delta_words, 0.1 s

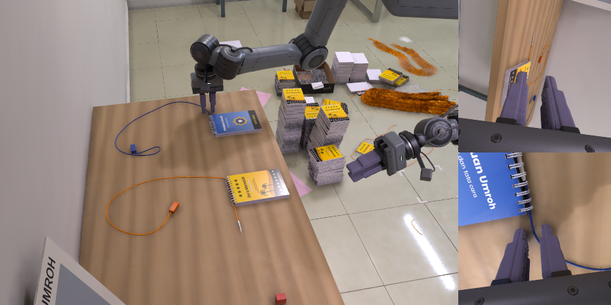R -75 813 1153, 0 100 0, -98 0 -18, 18. L 292 720 754, -90 34 -28, -33 -94 -10, 20. Base. Camera 830, -1 66 75, 100 1 0

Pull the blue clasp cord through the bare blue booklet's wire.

R down 7 tipaway 0 close 18 L right 0 B500500500
